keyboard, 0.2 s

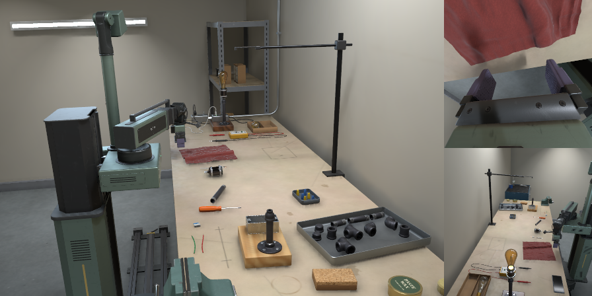R -242 616 2112, 0 100 0, 12 0 -99, 94. Base. Camera 705, -1 30 96, 100 3 0

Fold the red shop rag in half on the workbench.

> f19
